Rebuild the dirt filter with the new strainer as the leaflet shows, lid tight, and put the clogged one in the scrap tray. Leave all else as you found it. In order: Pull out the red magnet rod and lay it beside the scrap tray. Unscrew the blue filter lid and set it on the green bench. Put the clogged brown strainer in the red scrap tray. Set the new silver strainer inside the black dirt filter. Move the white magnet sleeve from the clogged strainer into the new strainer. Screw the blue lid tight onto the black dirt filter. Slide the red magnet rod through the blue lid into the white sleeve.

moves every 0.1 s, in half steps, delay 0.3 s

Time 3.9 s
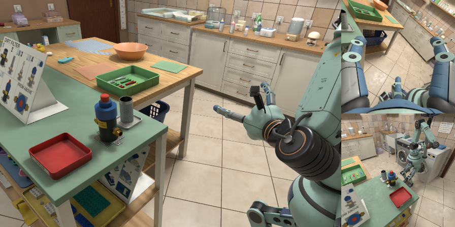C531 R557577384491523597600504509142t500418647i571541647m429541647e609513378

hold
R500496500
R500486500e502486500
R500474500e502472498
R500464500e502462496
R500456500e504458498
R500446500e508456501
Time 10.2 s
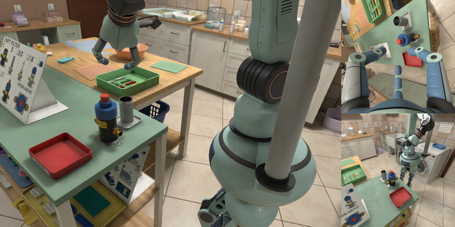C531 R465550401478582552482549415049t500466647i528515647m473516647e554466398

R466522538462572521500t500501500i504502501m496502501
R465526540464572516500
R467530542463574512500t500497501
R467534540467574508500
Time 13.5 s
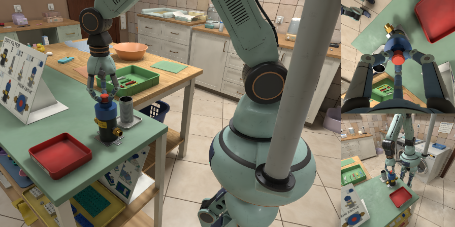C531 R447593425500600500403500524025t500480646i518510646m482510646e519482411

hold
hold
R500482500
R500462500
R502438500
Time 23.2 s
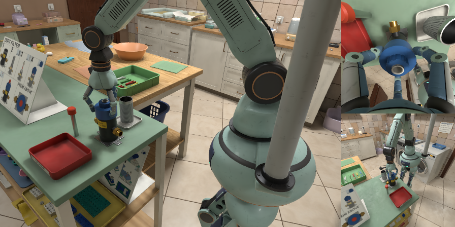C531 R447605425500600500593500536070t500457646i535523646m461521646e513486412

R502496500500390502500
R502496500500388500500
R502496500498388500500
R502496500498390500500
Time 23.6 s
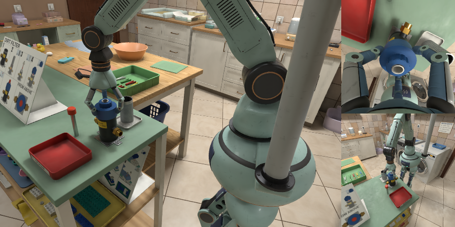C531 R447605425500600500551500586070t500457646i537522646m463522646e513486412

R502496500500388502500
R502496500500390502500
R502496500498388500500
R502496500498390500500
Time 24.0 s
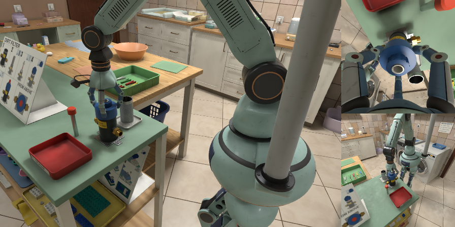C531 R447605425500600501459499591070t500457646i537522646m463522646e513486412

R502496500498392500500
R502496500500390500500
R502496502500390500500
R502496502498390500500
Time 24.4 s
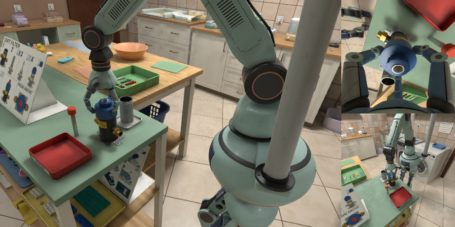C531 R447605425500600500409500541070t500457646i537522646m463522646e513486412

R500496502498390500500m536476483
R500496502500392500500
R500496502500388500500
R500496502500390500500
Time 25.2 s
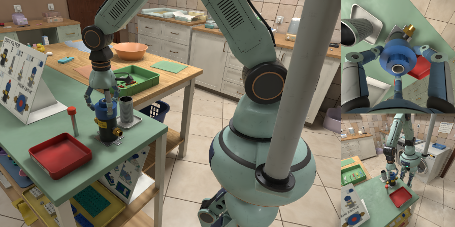C531 R447604425500600500479500402070t500457646i537522646m463522646e513486412

R500496502500388500500
R500496500500390500500
R500496500500402500500
R500496500500422500500t500524493i472481489m529482489
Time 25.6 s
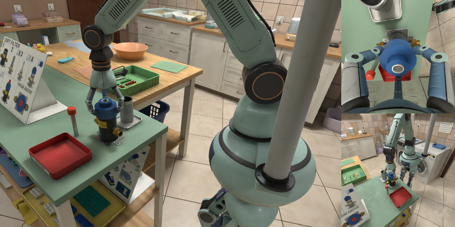C531 R447604425500600500549500413070t500457646i537522646m462522646e513486412

R500498500500454500500t500508499i490493498m510493498
R500498500500484500500t500499500i501500500m499500500
Rt500497500i502502500m497502500
Rt500496500i504502500m496502500
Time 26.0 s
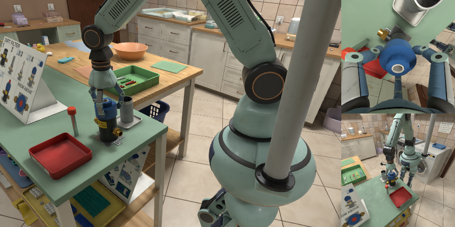C531 R448604425500600500589500454071t500456646i537522647m462522646e513486412

Rt500494500i506503500m495503500
Rt500496500i505502500
R500500500t500498500i503501500m498501500
R500500500500506500500
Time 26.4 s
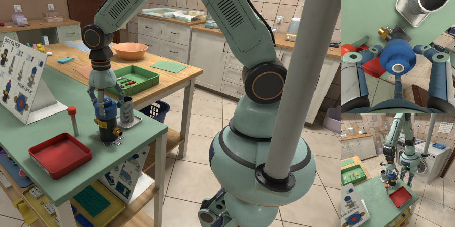C531 R447604425500600500589500455081t500451647i541524647m458524647e513486412

R500500500500534500500
R500500500500566500500
R500500500500590500500
R500500500500606500500
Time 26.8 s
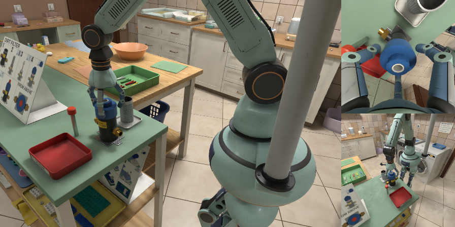C531 R447604425500600500584500445086t500449646i544525647m456525647e513486412

R500500500500612498500
R500500500500614498500
R500500502500614500500
R500500500500614500500
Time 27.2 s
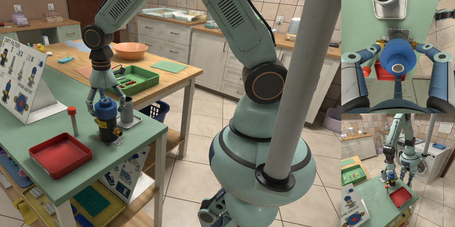C531 R447604425500600500524500403086t500449646i544525647m456525647e514486412

R500500500500616498500
R500500500500614498500
R500500500500614500500
R500500500500614500500
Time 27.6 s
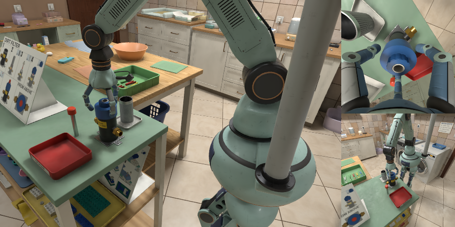C531 R448604425500600500433500426086t500449646i544525647m456525647e513486412

R500498500500612498500
R500500500500614498500
R500500500500614500500
R500500500500616500500
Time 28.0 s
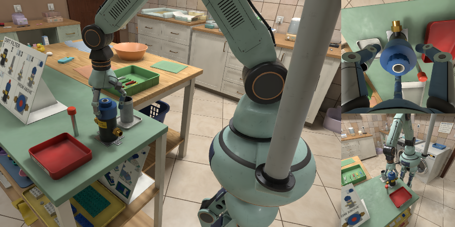C531 R448604425500600500400500491086t500449646i544525647m456525647e514486412

R500500500500614500500
R500500500500612498500
R500500500500612498500
R500500500500612500500
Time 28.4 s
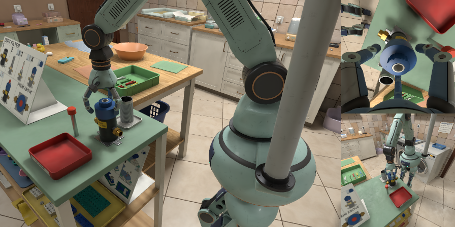C531 R448604425500600500429500570086t500449646i544525647m456525647e514486412

R500500500502598500500
R500500500500582500500t500506500i495497500m505497500
R500500500500548500500t500512500i490494500m510494500
Rt500512500i490494500m510494500
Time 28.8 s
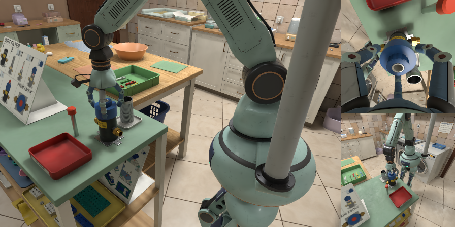C531 R448604425500600500502500600086t500449646i544525647m456525647e513486412

Rt500501500i497498500m503499500
R500500500500500500500t500511498i486492497m514492497
Rt500524494i471483490m528483490
Rt500533489i461478482m538478482
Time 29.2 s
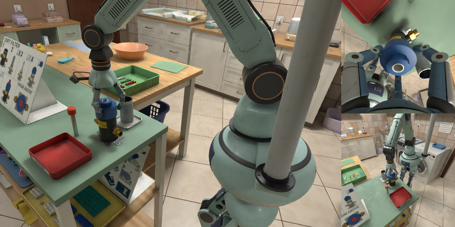C531 R448604425500600500523500597073t500455647i539522647m462522647e514486412

hold
Rt500531489m537479483
hold
R500498502
R500498502500494500500
R500498502500466500500
R500498502500434500500
R500498502500410500500
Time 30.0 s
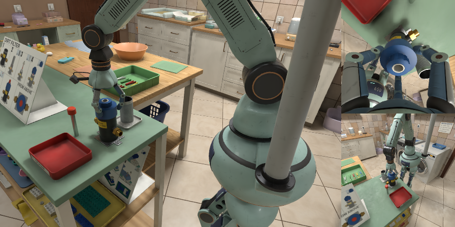C531 R448604425500600500521500598070t500457646i538522646m463521646e513486412

R500498502500394500500
R500498502500386500500i463477483
R500498502498384502500
R500498502498384500500
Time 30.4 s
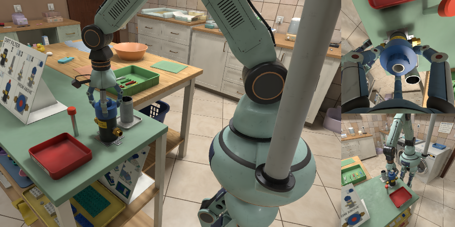C531 R448604425500600500460500592070t500457646i538522646m463521646e513486412

R500498502500388500500
R500498500500386502500
R500498500500386502500
R500498500500384500500
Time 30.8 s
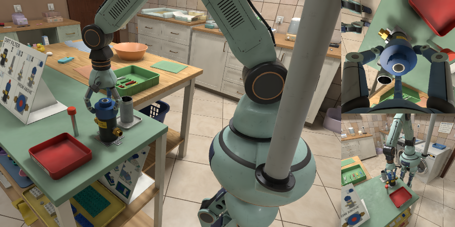C531 R448604425500600500404500529070t500457646i538522646m463522646e514486412

R500498500500386500500
R500498500500388500500
R500498500500386500500
R500498500498386500500
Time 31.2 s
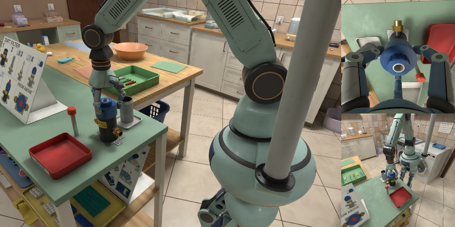C531 R447604425500600500416500446070t500458646i538522646m463522646e514485412

R500498500498388500500
R500498500500386500500
R502498500500384500500
R502498500500388500500i463476482
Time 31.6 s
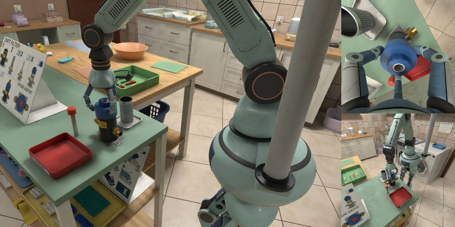C531 R447604425500600500486500401070t500458646i538523646m463522646e514486412

R502498500500390500500
R502498500498402500500
R502498502498420500500t500523494i471481489m529484490
R502498502500452500500t500508499i490493498m510494498
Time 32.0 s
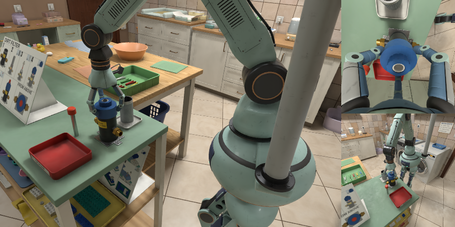C531 R447604425500600500566500425070t500458646i538522646m463522646e514485412

R502498502500484500500t500499500i501501500m499500500
Rt500497500i503502500m498502500
Rt500496500i504502500m497503500
R500500500t500494500i506503500m496503500
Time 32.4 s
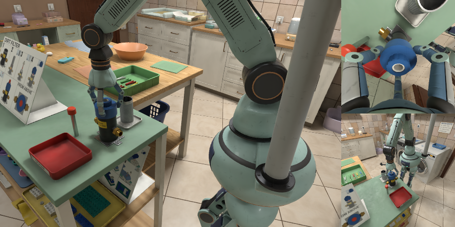C531 R447603425500600500589500455073t500456646i538523647m461522647e514485412

Ri504501500m496503500
Rt500498500m498501500
R500500500500506500500
R500500500500534500500
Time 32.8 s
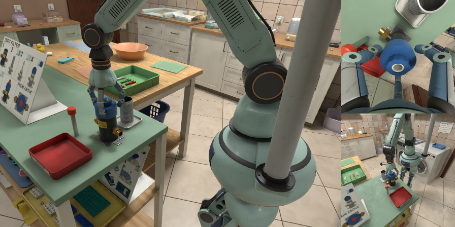C531 R447603425500600500589500455084t500450646i543526647m457525647e514485412

R500500500500566500500
R500500500500590500500
R500500500500606500500
R500500500500612498500
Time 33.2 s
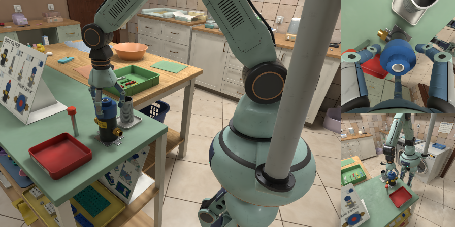C531 R447603425500600500575500434085t500450646i544525647m456525647e514485412

R500500500500612498500
R500500500500614498500
R500500500500612500500
R500500500502614500500
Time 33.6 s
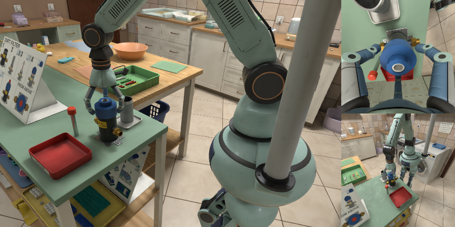C531 R447603425500600500502500400085t500450646i544525647m456525647e514485412

R500500500500614498500
R500500500500612498500
R500500500500612500500
R500500500500616500500
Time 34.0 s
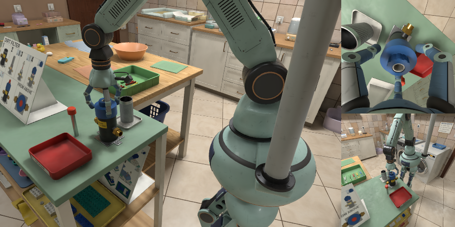C531 R448603425500600500425500434085t500450646i544525647m456525647e514485412

R500500500500616500500
R500500500500612500500
R500500500500612500500
R500500500500614498500
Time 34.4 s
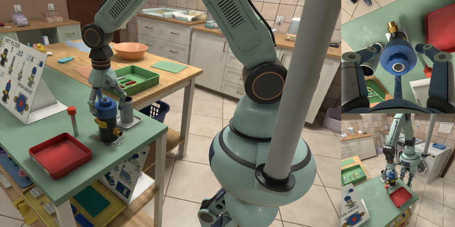C531 R447604425500600500401500514085t500450646i544525647m456525647e514485412

R500500500500612498500
R500500500500614500500
R500500500500612500500
R500500500500600500500
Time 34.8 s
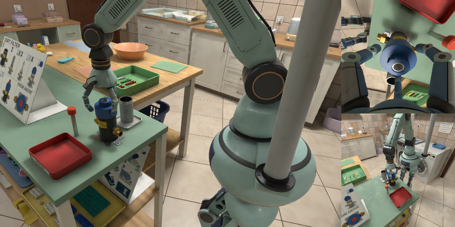C531 R447603425500600500445500584085t500450646i544525647m456525647e514485412

R500500500500580500500t500506500i495497500m505497500
R500500500500548500500t500512500i490494500m510494500
Rt500512500i490494500m510494500
Rt500501500i497499500m503499500
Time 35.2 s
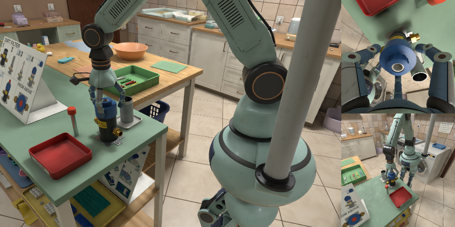C531 R447604425500600500516500599083t500451646i543525647m457525647e514485412

Rt500512498i486492497m514492497
Rt500524494i471483490m528483490
Rt500533489i461478482m538478482
hold
Ri463478483m537479483
hold
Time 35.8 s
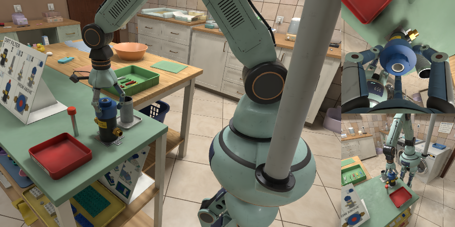C531 R447604425500600500523500597071t500457646i537522646m463522646e514485412

hold
R500498502500468500500
R500498502500432500500
R500498502500408500500
R500498502500392500500
R500498502500386502500
R500498502500386502500
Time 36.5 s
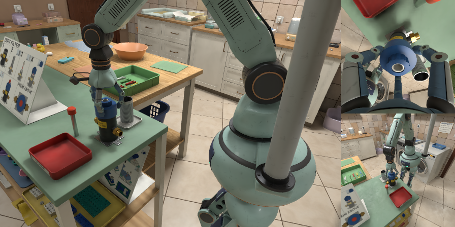C531 R447604425500600500490500599071t500457646i538522646m463522646e514485412

R500498502500386500500
R500498502500386500500
R500498502500386502500
R500498502500386502500
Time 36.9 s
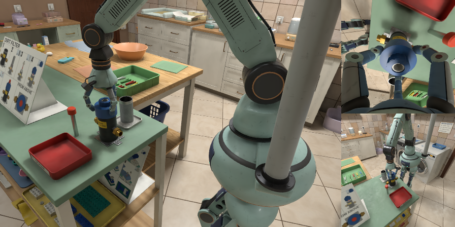C531 R448603425500600500413500549071t500457646i538522646m463522646e514485412

R500498502500386500500
R500498502500384500500
R500498502500388502500
R500498502498388502500
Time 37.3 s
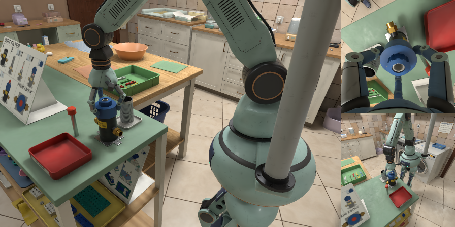C531 R448603425500600500403500475071t500457646i538522646m463522646e514485412

R500498500500388500500
R500498500500386500500t500530490m536477483
R500498500500386500500
R500498500498386500500
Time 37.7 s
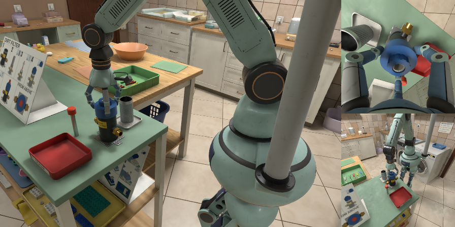C531 R447603425500600500465500406071t500457646i538522646m463522646e514485412

R500498500498386500500
R500498500500390502500
R500498500500402502500
R500498500500420500500t500523493i471481489m529483489
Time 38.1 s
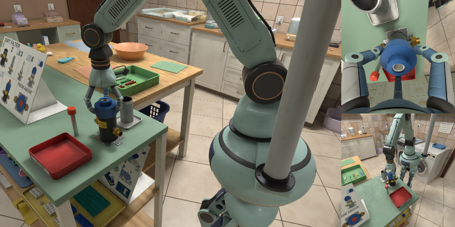C531 R447603425500600500539500408071t500457646i537522646m462522646e514485412

R500498502498452500500t500508498i490493498m510494498
R500498502498484500500t500499500i501501500m499500500
R500498500500498500500t500497500i503502500m498501500
Rt500496500i504502500m497502500
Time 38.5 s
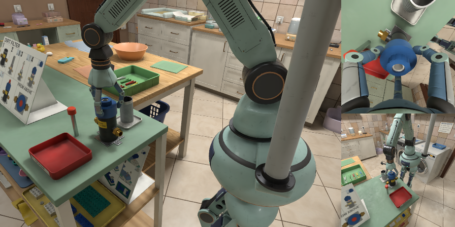C531 R447603425500600500588500452071t500457646i537522646m462522646e514485412

Rt500494500i506502500m496503500
Ri504501500
Rt500498500
R500500500500506500500
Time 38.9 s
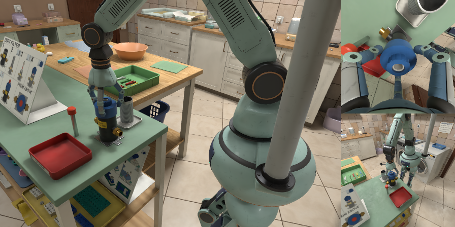C531 R447603425500600500589500455079t500453646i541525647m459523646e514485412

R500500500500534500500
R500500500500566500500
R500500500500590498500
R500500500500606498500t500500501
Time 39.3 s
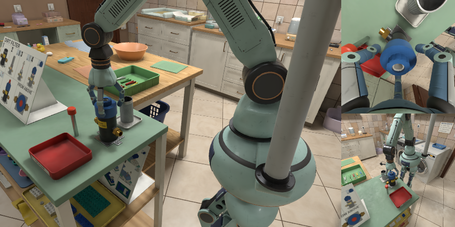C531 R447603425500600500584500445085t500450646i544525647m456525647e514485412

R500502500500610500500
R500500500500614500500
R500500500500614500500
R500500500500612498500
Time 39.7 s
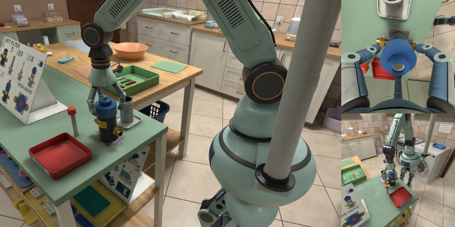C531 R447603425500600500534500406085t500450647i544525647m456525646e514485412

R502500500500614498500
R500500500500614500500
R500500500500616500500
R500500500500614498500
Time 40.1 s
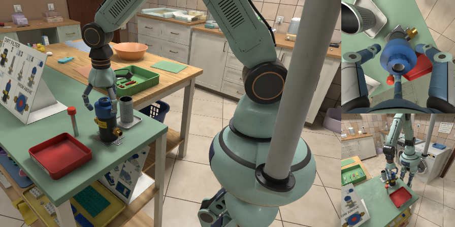C531 R447603425500600500451500413085t500450647i544525647m456525646e514485412

R500500500500612498500
R500500500500612500500
R500500500500614500500
R500500500500612500500
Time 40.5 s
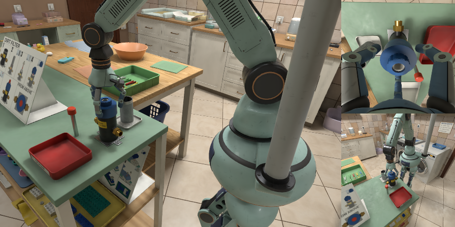C531 R448603425500600500402500480085t500450647i544525647m456525646e514485412

R500500500500614498500
R500500500500616498500
R500500500500612500500
R500500500502610500500
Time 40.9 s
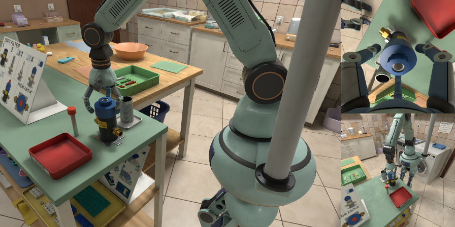C531 R448603425500600500429500570085t500450647i544525647m456525646e514485412

R500500500500600500500
R500500500500580500500t500506500i495497500m505497500
R500500502500546500500t500512500i490494500m510494500
R500500500500516500500t500512500i490494500m510494500
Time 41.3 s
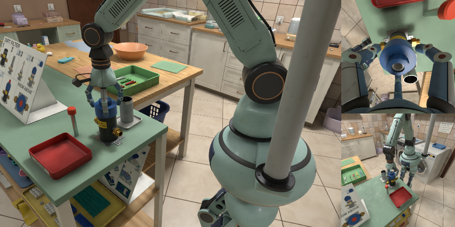C531 R448603425500600500494500600085t500450647i544525647m456525646e514485412

Rt500501499i497498500m503498500
Rt500512497i485491497m513492497
Rt500524493i471483489m528483490
Rt500533489i461478482m538478483
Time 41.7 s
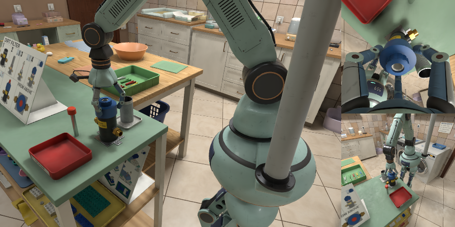C531 R447603425500600500523500597074t500455647i539523647m462523647e514485412

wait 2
R500498500500468500500i463478483
R500496502500432500500
R500496502500408500500
R500494500500394502500
